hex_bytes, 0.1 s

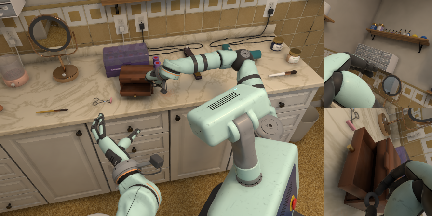R -58 713 875, 8 92 39, -88 -12 46, 12, tips 14 19 91, 15 50 92, 5 37 56. L -123 461 407, 11 13 99, 91 39 -15, 81, tips 13 10 103, 18 -89 104, 3 -89 105. Camera 808, -2 70 71, 100 3 0

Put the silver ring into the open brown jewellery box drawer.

86E8FB7E47B276577EFFF8008008008008008008008008008008007FF800800800000800800800800800800800800800
